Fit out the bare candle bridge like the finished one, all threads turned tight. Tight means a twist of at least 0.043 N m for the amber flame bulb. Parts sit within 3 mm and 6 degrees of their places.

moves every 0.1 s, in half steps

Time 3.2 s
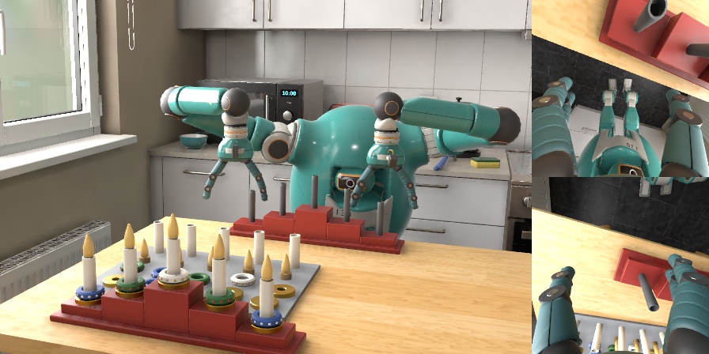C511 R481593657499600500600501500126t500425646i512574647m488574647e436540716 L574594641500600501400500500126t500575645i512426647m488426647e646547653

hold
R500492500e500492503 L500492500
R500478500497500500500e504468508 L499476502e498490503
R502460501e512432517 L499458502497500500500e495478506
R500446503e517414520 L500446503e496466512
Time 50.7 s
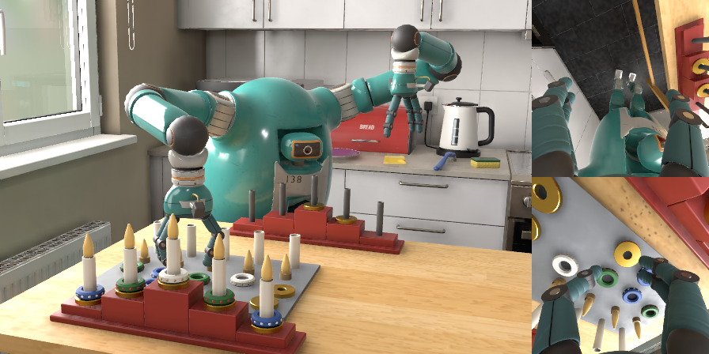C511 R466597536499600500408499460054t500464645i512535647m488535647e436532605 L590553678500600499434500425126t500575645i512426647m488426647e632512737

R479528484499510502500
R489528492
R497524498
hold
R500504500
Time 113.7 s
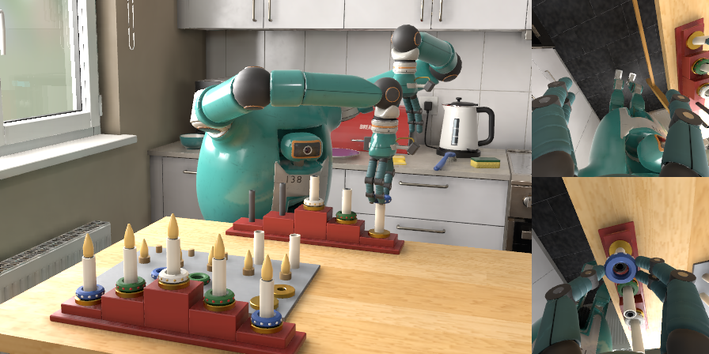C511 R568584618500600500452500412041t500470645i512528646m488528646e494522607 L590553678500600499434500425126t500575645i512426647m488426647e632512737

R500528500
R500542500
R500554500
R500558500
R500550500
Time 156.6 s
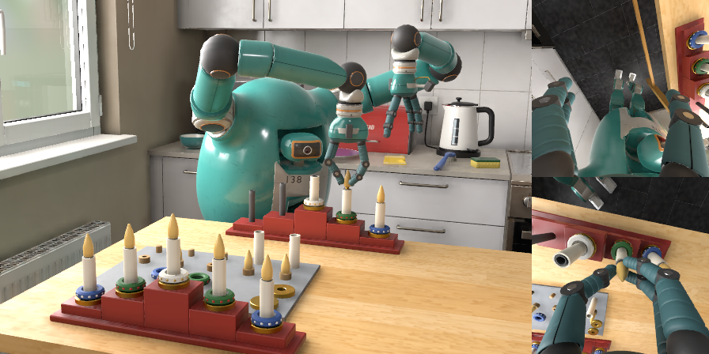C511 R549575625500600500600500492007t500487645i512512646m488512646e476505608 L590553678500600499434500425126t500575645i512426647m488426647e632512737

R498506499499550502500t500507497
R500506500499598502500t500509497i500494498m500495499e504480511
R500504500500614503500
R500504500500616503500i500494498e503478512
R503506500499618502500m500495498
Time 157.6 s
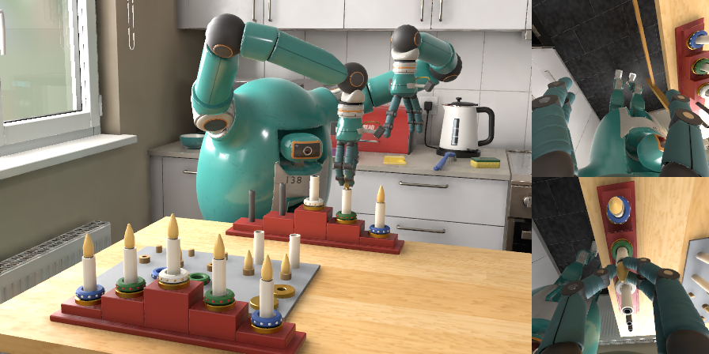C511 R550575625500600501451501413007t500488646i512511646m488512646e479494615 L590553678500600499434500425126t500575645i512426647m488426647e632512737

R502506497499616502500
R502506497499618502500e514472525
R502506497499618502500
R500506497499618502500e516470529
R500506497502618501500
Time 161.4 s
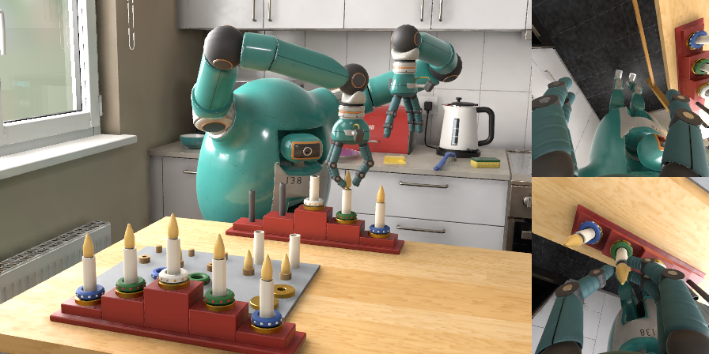C511 R550576624500600500404500471018t500482645i512517647m488517646e478501610 L590553678500600499434500425126t500575645i512426647m488426647e632513737

R499500502501390498500e497518490
R499500502501390498500
R499500502501390498500
R497502500500388500500
R497500500501388498500e497518490
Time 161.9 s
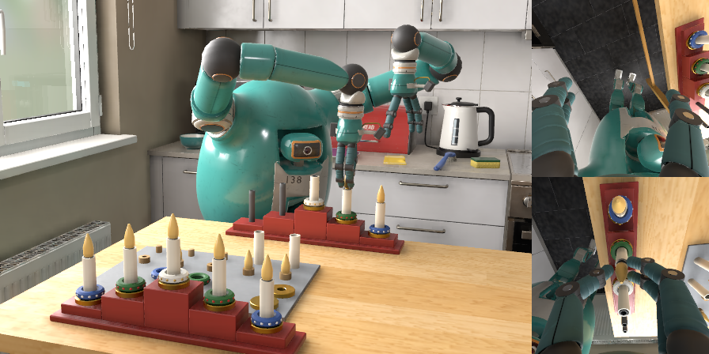C511 R549576625500600501478500403018t500482645i512517647m488517646e477508607 L590554678500600499434500425126t500575645i512426647m488426647e632512737

R497500500501390498500
R496500499500390500500
R497500498500388497500e495514494
R498502499501388498500
R498500499500390500500
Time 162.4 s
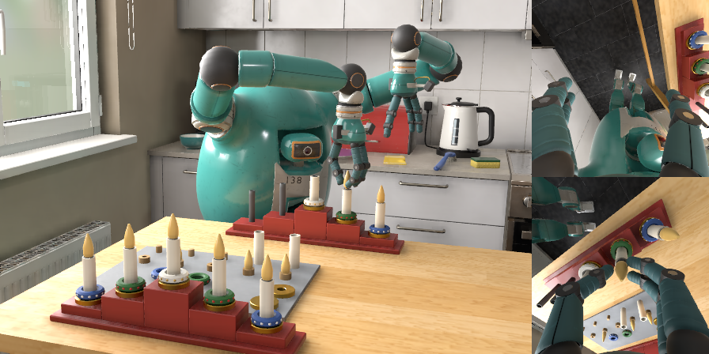C511 R549576625500600500574500433018t500482645i512517647m488517646e477512605 L590553678501600499434500425126t500575645i512426647m488426647e632512737

R500500497500398500500
R501500498500436500500e500506497
R500500500500478500500
hold
R500500500500500500500
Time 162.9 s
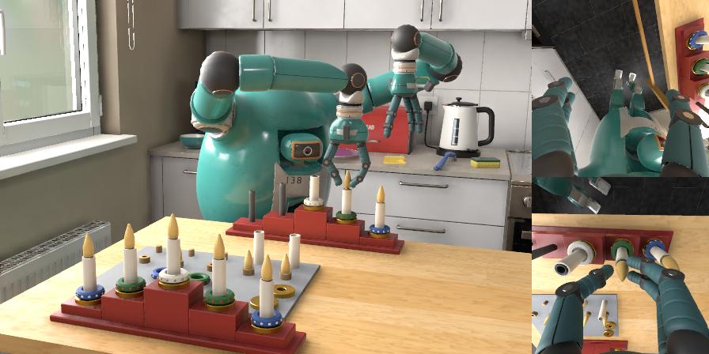C511 R549576624500600500597500476018t500482645i512517647m488517646e477514604 L590553678500600499434500425126t500575645i512426647m488426647e632513737

hold
Rt500504500i500496500m500497500
R500500500500504500500t500505500i500495500m500496500
R500500500500510500500t500505500i500495500
R499500502500518500500t500505500i500500499m500496500
R499500502500530500500t500500499i500501500m500496501
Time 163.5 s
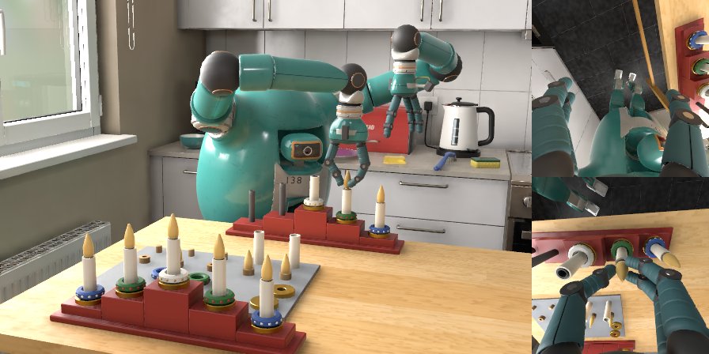C511 R549576625500600500594500466010t500487646i512515647m488513646e477514604 L590553678500600499434500425126t500575645i512426647m488426647e632513737

R500502500500560500500t500499500m500496501
R502502501500590500500m500495500e500482507
R503500502500604500500m500494499
R503498502499608502500t500501499i500498499m500498499
R503500502500608503500t500505498i500496498m500497498
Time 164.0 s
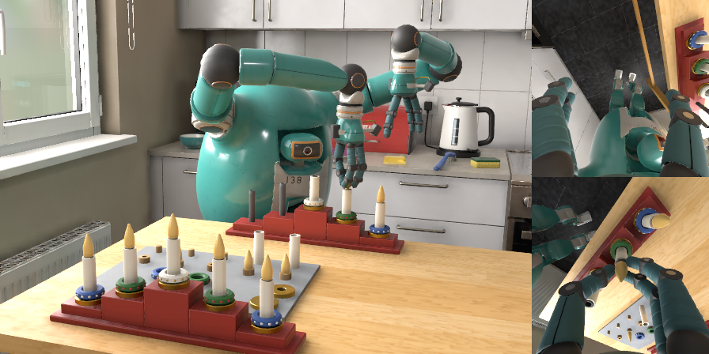C511 R549576625500600500533500406010t500485646i512515647m488509647e477510606 L590553678500600499434500425126t500575645i512426647m488426647e632512737

R503500502500606500500t500508497i500494498m500494497e501480508
R504500501500606500500t500510497i500493498m500493497
R503500500500608500500
R504500498499608502500m500493497e503478512
R505500496499608502500i500495498
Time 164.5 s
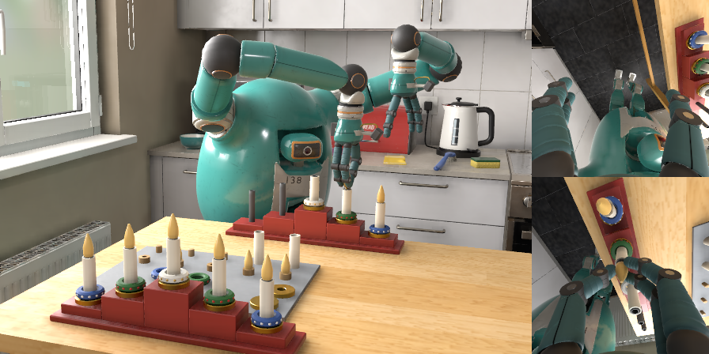C511 R549576625500600500437500422007t500487646i512513646m488509646e477505608 L590553678501600499434500425126t500575645i512426647m488426647e632512737

R505500496499608502500
R504500495500608500500e503478512
R502500494500608500500
R502500494499608502500
R502500494499606502500
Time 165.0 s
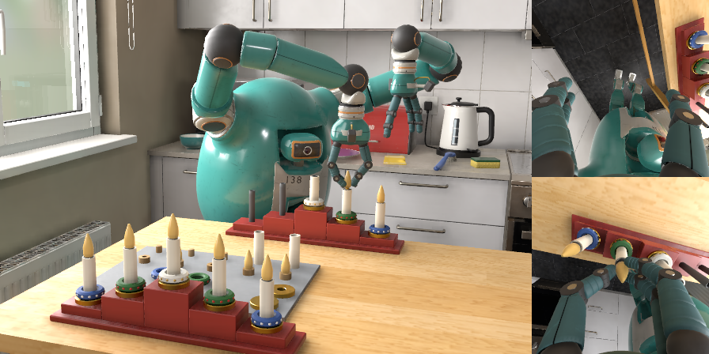C511 R550576625500600500401500513007t500487645i512513646m488509646e478500611 L590553678500600499434500425126t500575645i512426647m488426647e632512737

R499500494499606502500e504472518
R499500494499608502500
R498500496499608502500
R498500496499608502500
R496502495499608502500
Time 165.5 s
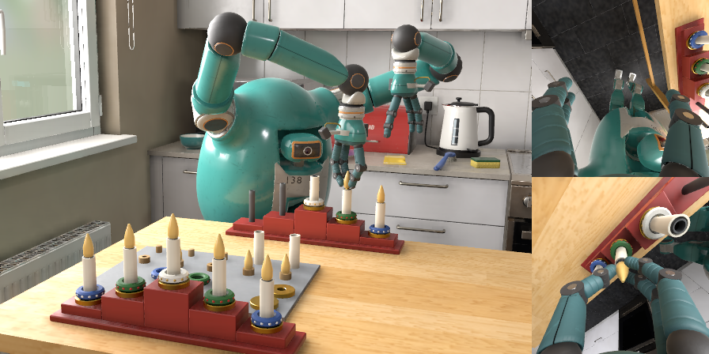C511 R550576624500600499459501591007t500487645i512513646m488509647e480493616 L590553678500600499434500425126t500575645i512426647m488426647e632512737

R495500496499608502500e508472523
R496500499500608503500
R496502499500606503500
R496500499499600502500
R497500500500562500500
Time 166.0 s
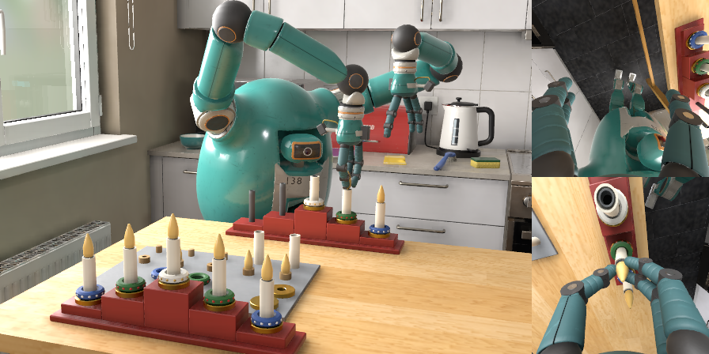C511 R549576624500600499551501586007t500487645i512514646m488509646e482486622 L590553678500600499434500425126t500575645i512426647m488426647e632513737

R497500500500522500500
hold
hold
R497500500500492500500t500505497i500495498m500494498
R498500499500480500500t500502499i500498499m500498499
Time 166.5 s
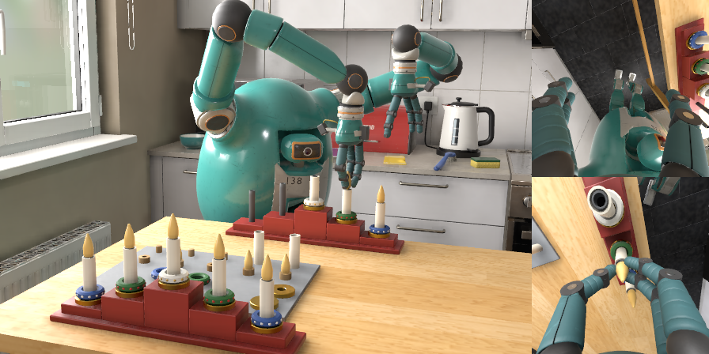C511 R549576624500600500551500586007t500487645i512514646m488509647e482486623 L590553678500600499434500425126t500575645i512426647m488426647e632513737

R500500500500444500500t500499500i500501500m500501500e497508490
R500500500500408500500t500498500i500502500m500502500
R500500500501390498500t500497500i500503500m500503500
R500502500501386498500t500497500i500503500m500503500
R500500500500386500500m500503500
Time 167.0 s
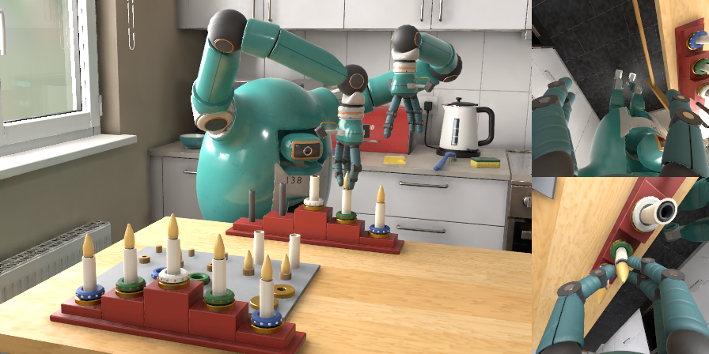C511 R550576624500600500465500594014t500484645i512517646m488513647e480492617 L590554678500600499434500425126t500575645i512426647m488426647e632513737

R502500501500388500500i500499500m500502500e494524481
R503500500501390498500
R503500500501388498500
R502500501501388498500m500500499e496522485
R500500503500390497500
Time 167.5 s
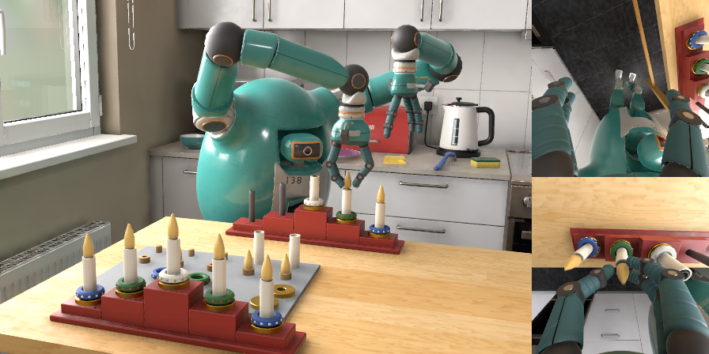C511 R550576624500600500401500515015t500483646i512516646m488515647e479498612 L590554678500600500434500425126t500575645i512426647m488426647e632513737

R500500503498390499500
R499498502500388500500e497520488
R499500502501388498500
R499500502501388498500m500499500
R498500503500388500500e497518490
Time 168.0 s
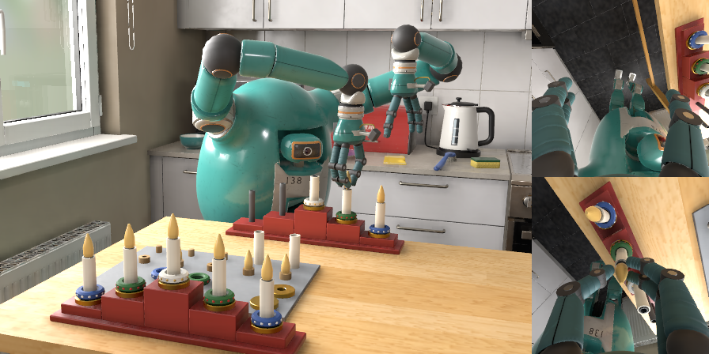C511 R550576625500600500439500421015t500483646i512516646m488514646e478505608 L590553678500600499434500425126t500575645i512426647m488426647e632513737

R496500502500388500500m500502501
R499500502501388498500t500499500
R497502500501388498500i500501500e499518492
R498500499501388498500
R497500498500390500500m500501500
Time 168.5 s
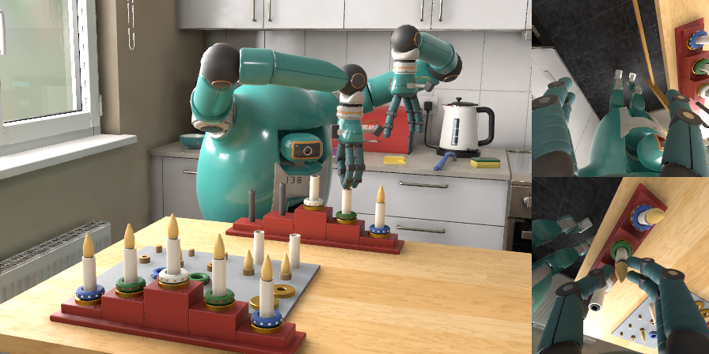C511 R549576625500600501539501408017t500482646i512516646m488516647e477510606 L590553678500600499434500425126t500575645i512426647m488426647e632512737

R497500498500390500500e500518493
R498500499501388498500
R498500499501388498500e499516494
R498500496500396500500
R501500498500436500500
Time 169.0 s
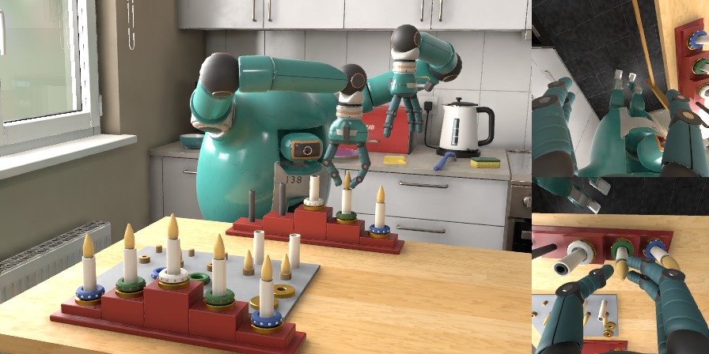C511 R549576624499600500598501482018t500482646i512517646m488517647e477515604 L590553678500600499434500425126t500575645i512426647m488426647e632512737

R500502500500478500500
R500500500500496500500
hold
hold
R500500500500504500500t500504500i500497500m500495500
R500500500500510500500t500505500i500496500m500494500
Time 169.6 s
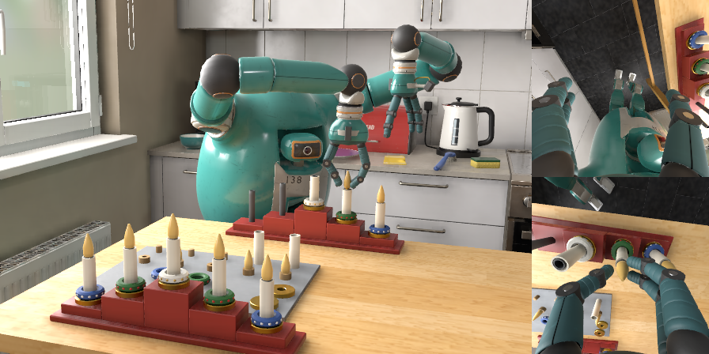C511 R549576624499600500599501485017t500483646i512517646m488516647e477516604 L590553678500600499434500425126t500575645i512426647m488426647e632512737

R499500502500518500500t500505500i500496500
R499500502500530500500t500505500i500501500m500494500
R500500503500560500500t500501500m500494500e499486504
R500502503499592502500t500502499i500498499m500498499
R503500502499606502500t500505498i500495499m500497498
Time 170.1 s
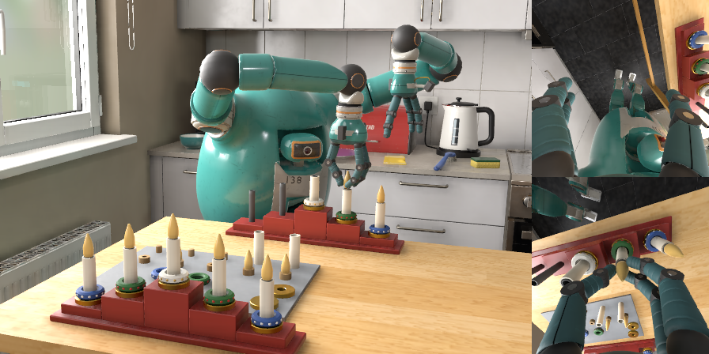C511 R549576625500600500587500450010t500486646i512516647m488510648e477513605 L590554678500600499434500425126t500575645i512426647m488426647e632513737

R503500502500610500500t500508497i500493498m500495497e501480508
R503500502500610500500t500509496i500493498m500494497
R504500501500610500500
R506500499499610502500t500509496e503480510
R506498499499610502500
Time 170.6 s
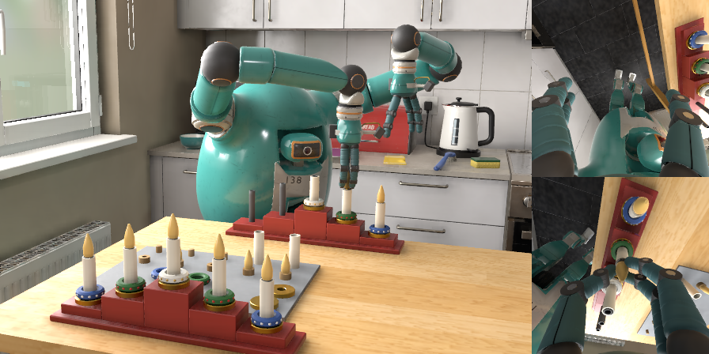C511 R549577625500600501491501400007t500487645i512514646m488509646e477508607 L590553678501600499434500425126t500575645i512426647m488426647e632512737

R505500496499610502500
R505500496500610500500e500478510
R504500495498610499500
R505500494497610500500
R503498492499610502500e506476515
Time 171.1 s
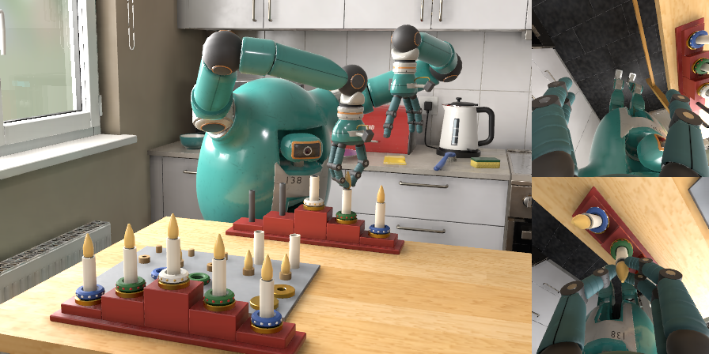C511 R550577625501600500409501458007t500488645i512514646m488509646e478503610 L590553678500600499434500425126t500575645i512426647m488426647e632513737

R502500494499610502500e504474515
R502500494499610502500
R499500494500610500500
R499500494500610500500i500493498m500496499e504474518
R498500496499610502500
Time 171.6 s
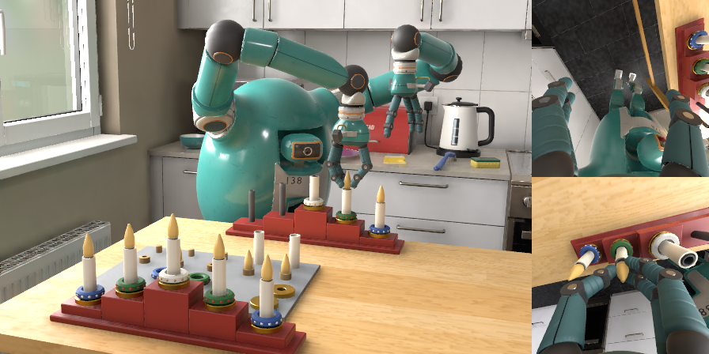C511 R550577624501600500418501557007t500488645i512514646m488509646e479496614 L590553678500600499434500425126t500575645i512426647m488426647e632513737

R498500496499610502500
R495500496499610502500
R495500496500610503500e508472523
R494500498500610503500
R493500500499610502500
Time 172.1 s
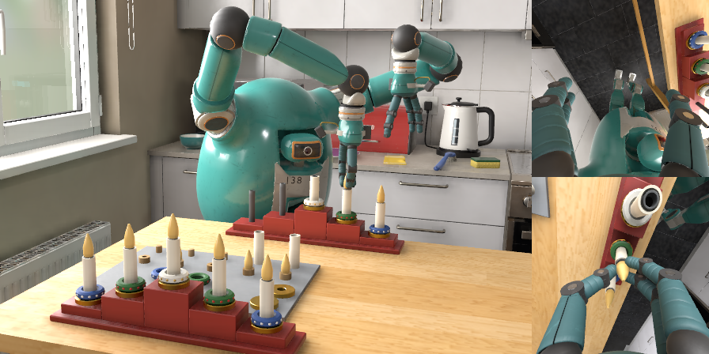C511 R550577624500600500508500600007t500488645i512514647m488509646e481489619 L590553678500600499434500425126t500575645i512426647m488426647e632512737

R494500501499602502500
R496500502499564502500
R496500502500522500500
hold
R497500500502500501500i500492497m500496499
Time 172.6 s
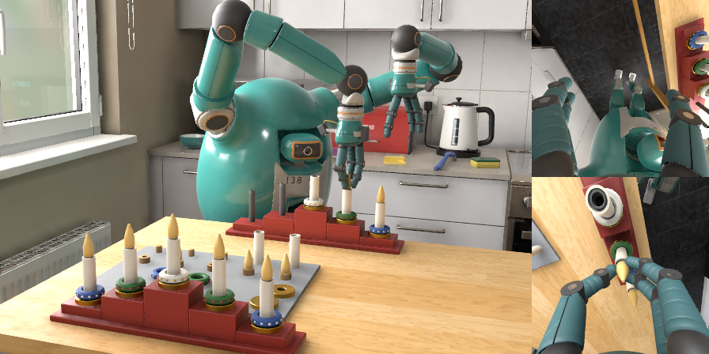C511 R549577623500600499554500584007t500488645i512514647m488509646e482486623 L590554678500600499434500425126t500575645i512426647m488426647e632513737

hold
hold
R499500502500492500500t500506498i500494498m500497499
R499500502500480500500t500502499i500498499m500499499
R499500502500444500500t500499500i500501500m500501500
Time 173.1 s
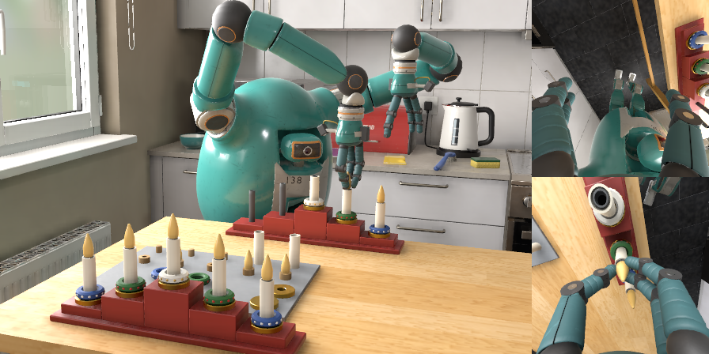C511 R549576623500600500549500587007t500487645i512514647m488509646e482487622 L590553678500600499434500425126t500575645i512426647m488426647e632512737

R500500500500408500500t500498500i500502500m500503500
R500500500500390500500t500497500i500503500m500504500e490524477
R500500500500388500500t500497500i500504500m500504500
R500500500500388500500m500504500
R500502500501386498500i500500499
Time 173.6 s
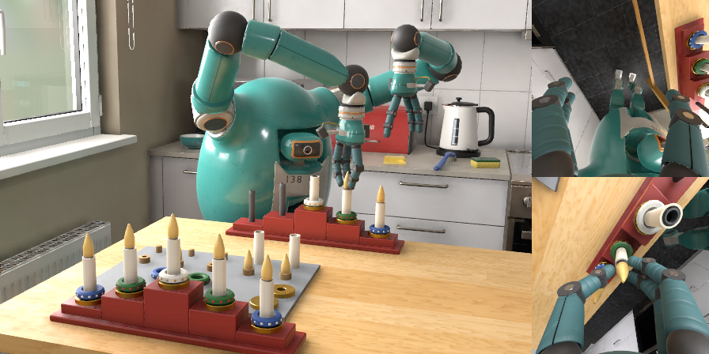C511 R550577624500600499456500590015t500484646i512519647m488514646e480493616 L590553678500600499434500425126t500575645i512426647m488426647e632512737

R502500501501388498500i500498500e493522482
R502500501501390498500i500498500
R502500501500388500500
R500498503500388497500e497520488
R499500502501388498500
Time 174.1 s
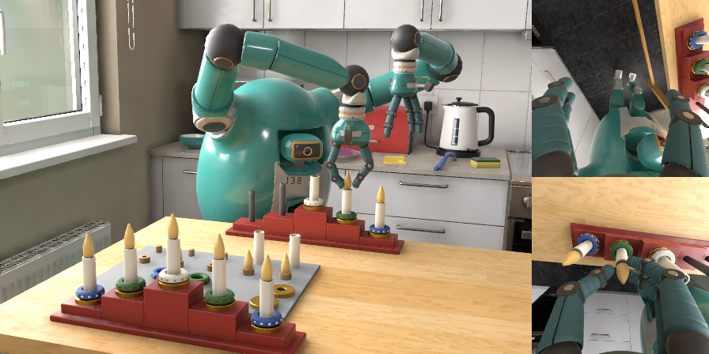C511 R550577624500600500400500505016t500483646i512517647m488515646e478500611 L590553678500600499434500425126t500575645i512426647m488426647e632513737

R499500502501390498500
R499502502501390498500m500502500e497522488
R499500502500388500500
R499500502498388499500t500499500
R497500500501390498500e497518490
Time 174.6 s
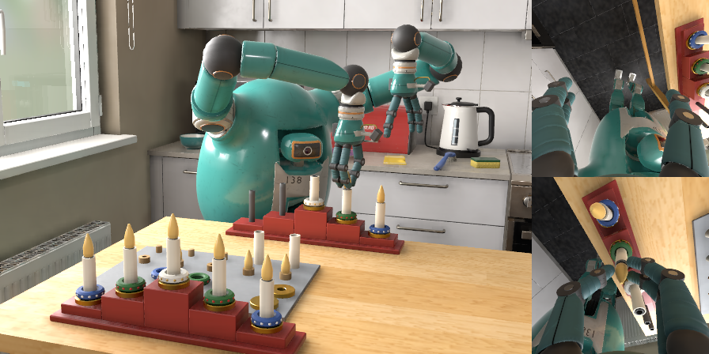C511 R550577625500600500446500416017t500483646i512517647m488516646e478506608 L590553678500600499434500425126t500575645i512426647m488426647e632512737

R497500500501388498500
R497500500501388498500
R497500500500388500500e498516493
R497500500500390500500
R498500499501390498500
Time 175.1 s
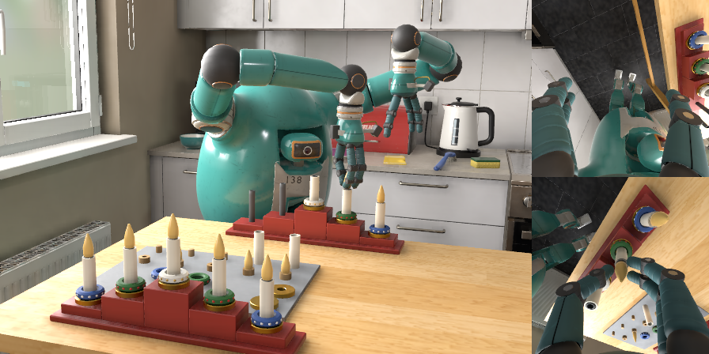C511 R549576625500600500547500412017t500482646i512517647m488517646e477511606 L590553678501600499434500425126t500575645i512426647m488426647e632512737

R497502498501388498500e499518492
R498500496501388498500
R500500497500396500500
R501498498500436500500
R500500500500478500500
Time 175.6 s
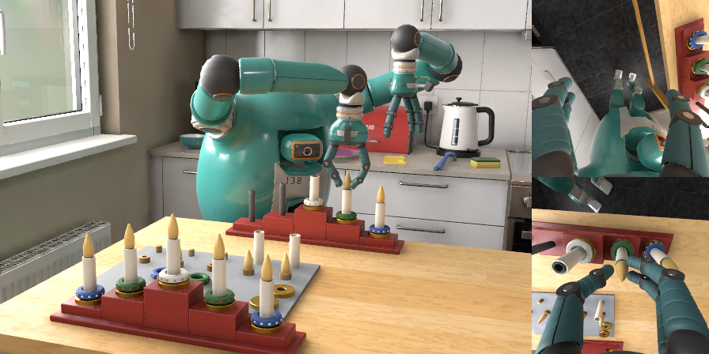C511 R549577624499600500598501483017t500482646i512517647m488517646e477516603 L590553678500600499434500425126t500575645i512426647m488426647e632513737

hold
hold
R500500500500504500500t500505500i500496500m500496500
R499500502500510500500i500495500
R499500502500518500500t500505500i500495500m500495500
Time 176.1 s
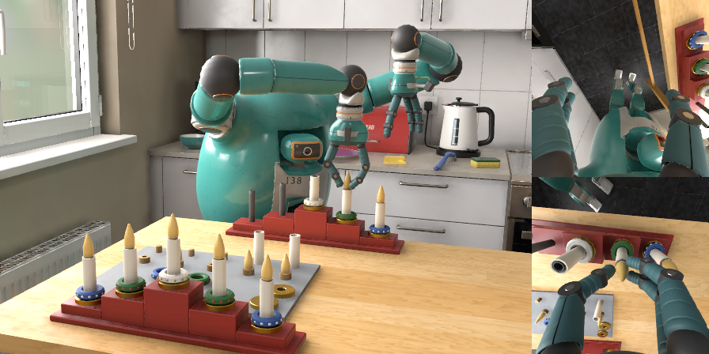C511 R549577624500600500598500482014t500484646i512516647m488515646e477516603 L590553678500600499434500425126t500575645i512426647m488426647e632513737

R500500500500530500500t500505500i500500499m500495500e499488504
R502500501500560500500t500500499m500495500
R500500503499590502500t500500499m500495500
R502500501499604502500t500504498i500497499m500499499
R503500502500606500500t500510497i500493499m500497498e501480508
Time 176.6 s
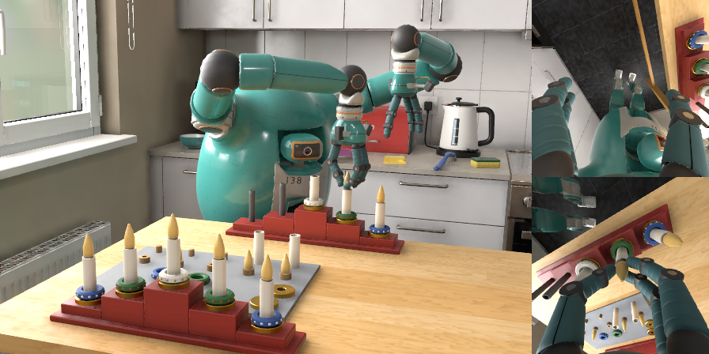C511 R549577625500600500567501426010t500486645i512515646m488510647e477513605 L590554678500600499434500425126t500575645i512426647m488426647e632513737

R503500502500608500500t500514495i500490497m500493496
R504500501500608500500m500492496
R506500499499608502500i500490497e503480510
R505500496499608502500m500494498
R505500496500608500500
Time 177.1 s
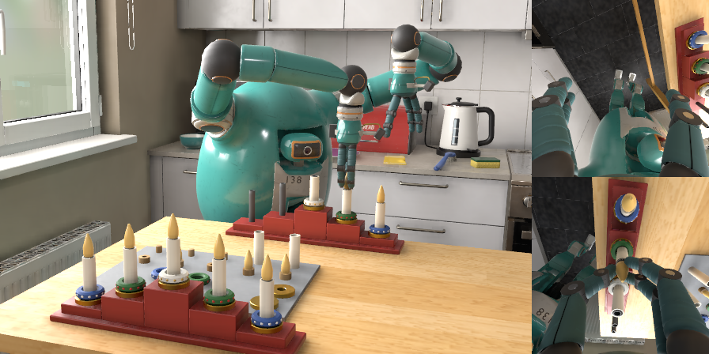C511 R549577625500600500472500404006t500488646i512514647m488509645e477508607 L590553678501600499434500425126t500575645i512426647m488426647e632512737

R505500496500608500500e500478510
R505500494499606502500
R504500495499606502500
R504500495499608502500
R502500494499608502500e504474515
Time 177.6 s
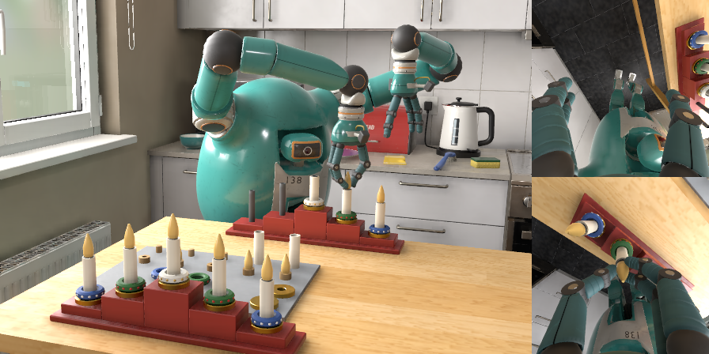C511 R550577625500600500404500474006t500488645i512514647m488509646e478503610 L590553678500600499434500425126t500575645i512426647m488426647e632513737

R500500493499608502500
R499500494499608502500
R499502494499608502500
R498502496499608502500e504474518
R497500498499608502500i500489496
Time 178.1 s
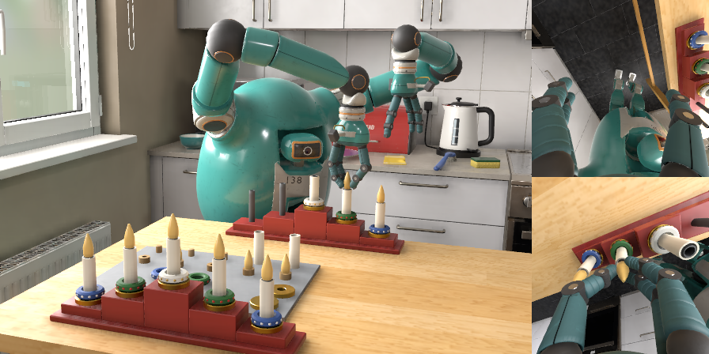C511 R550577624500600500427500569006t500488645i512514647m488509646e479496614 L590553678500600499434500425126t500575645i512426647m488426647e632512737

R495500496499606502500
R495502496500596500500
R494500498499586502500e502478517
R494500498500576503500
R496502499500566503500
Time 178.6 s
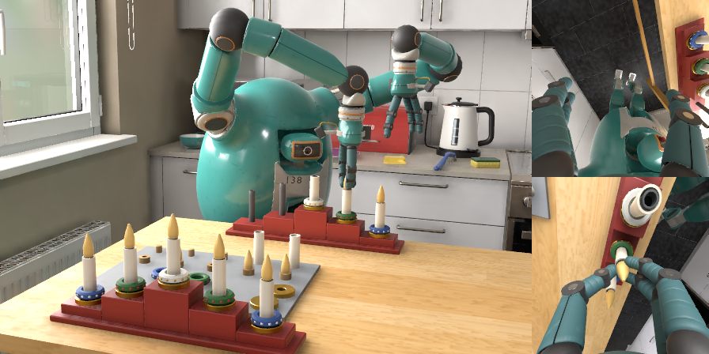C511 R550577623500600500506500600006t500488645i512514647m488509646e481490618 L590554678500600500434500425126t500575645i512426647m488426647e632513737

R494500501500556500500
R496500502500548500500
R496500502499540502500
R496500502499530502500i500489495m500495498e506488512
R497500500500516500500
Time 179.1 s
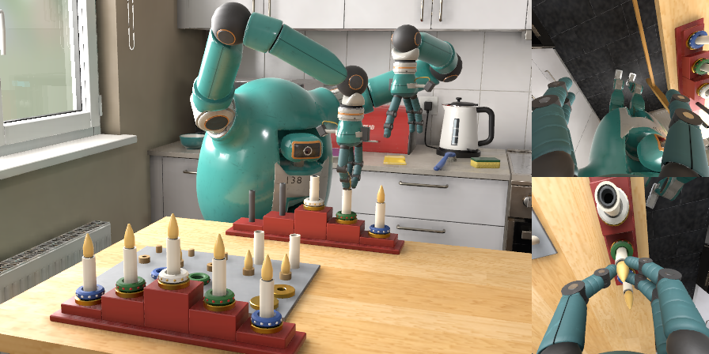C511 R549577623500600499547501588006t500488645i512514647m488509646e481487621 L590553678500600499434500425126t500575645i512426647m488426647e632512737

hold
hold
R498500503502530501500
R498500503500558503500
R498500503499558502500
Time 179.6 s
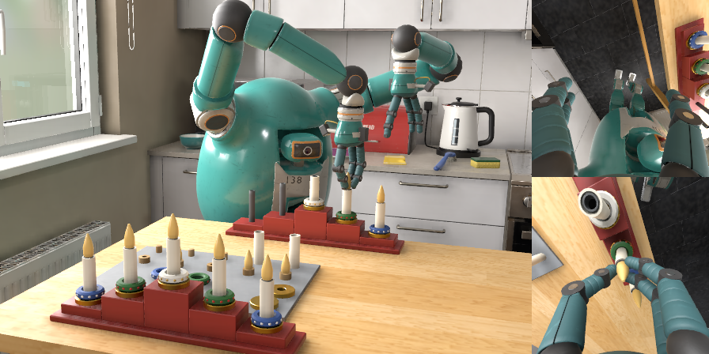C511 R549577623500600500567500575006t500488645i512514646m488509646e482486623 L590554678500600499434500425126t500575645i512426647m488426647e632512737

R498500503500546500500
R498500503500536500500
R498500503502530501500
R499500504502524501500
R499500504500518500500
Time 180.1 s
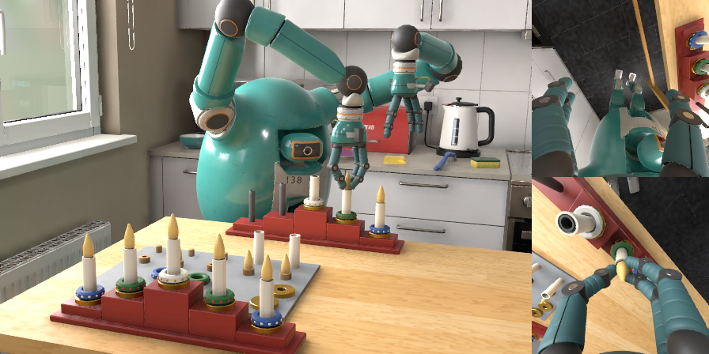C511 R549577623500600500587500549006t500488645i512514646m488509646e483483626 L590554678500600499434500425126t500575645i512426647m488426647e632512737

Rt500512495m500496499
R500500503500502500500
hold
hold
R500500503500492500500t500509496i500491496m500497499
